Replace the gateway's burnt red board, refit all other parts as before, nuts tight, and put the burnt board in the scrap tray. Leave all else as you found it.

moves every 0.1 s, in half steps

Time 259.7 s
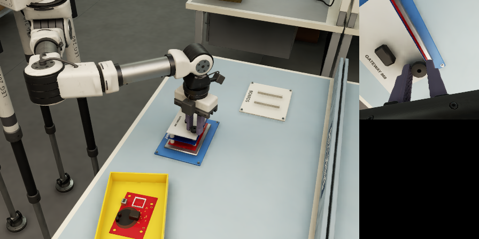C539 R514692470500600500582500442023e427633444

R498500499500610500500e496492500
R498500499500610500500
R498500499500610500500
R498500499500610500500
R498500499500608500500
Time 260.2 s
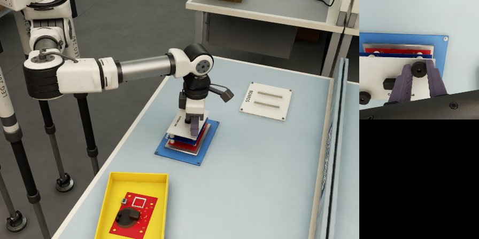C539 R514692469500600500483500402023e427630445

R498500499500608500500
R498500499500610500500
R498500499500610500500
R497500501500608500500
R497500501500608500500e498484504
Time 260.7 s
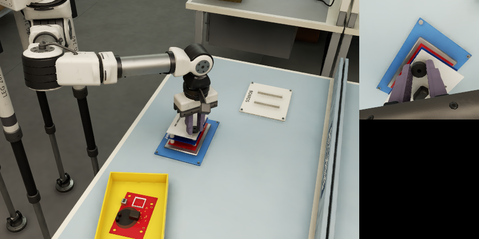C539 R514692469500600500407500463023e427625446

R499500502500610500500
R499500502500610500500
R500500500500608500500
R500500500500608500500
R500500500500602500510
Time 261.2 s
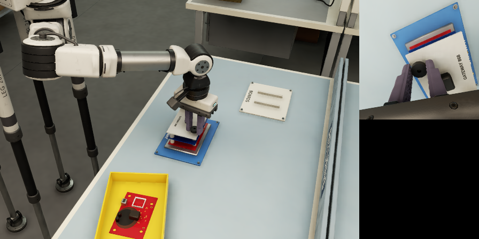C539 R514692469500600500414500551023e427619448

R500500500500564500507
R500500500500524500500
hold
hold
hold
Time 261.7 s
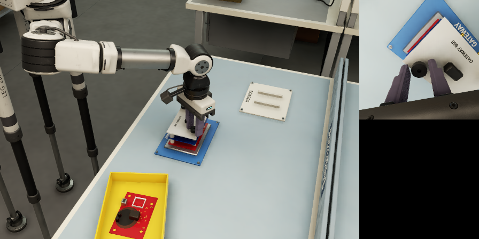C539 R514692469500600500440500580030e427617448

hold
hold
R500500500500454500500e499520493
R500500500500410500500
R500500500500394500500
R500500500500392500500
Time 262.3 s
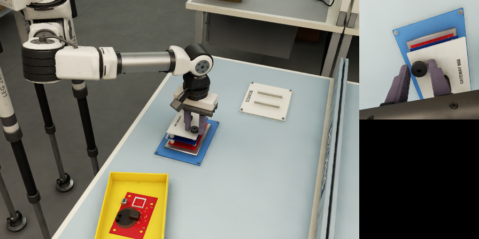C539 R514692469500600500408500539030e427621447

R498500499500392500500
R500500500500392500500
R500500500500392500500
R500502500500392500500
R500500500500392500500
